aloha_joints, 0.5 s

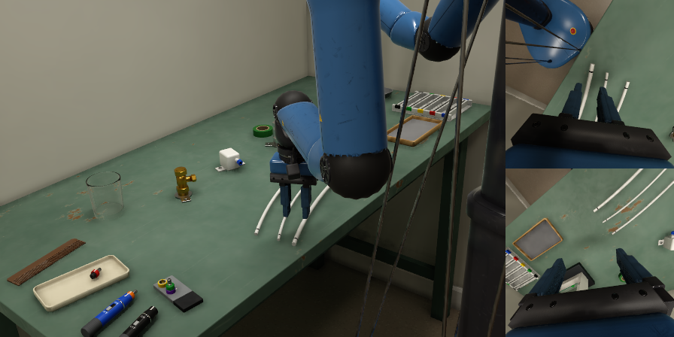R joints -1 31 83 0 -114 1, 602 -210 1088, 0 0 -100, 0 100 0, 94. L joints -15 -21 114 0 -93 -29, 296 157 914, 0 0 -100, 70 72 0, 30. Torso joints 845. Base. Camera -612 702 1509, 81 -40 -42, -47 -88 -6
[-0.267, -0.368, 1.991, -0.002, -1.623, -0.502, 0.32, -0.011, 0.537, 1.453, 0.000, -1.990, 0.011, 1.00, 0.845, 0.000, 0.000, 0.000]

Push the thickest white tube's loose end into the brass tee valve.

[-0.268, -0.366, 1.962, -0.002, -1.596, -0.518, 0.32, -0.011, 0.537, 1.451, 0.000, -1.989, 0.011, 1.00, 0.845, 0.000, 0.000, 0.000]
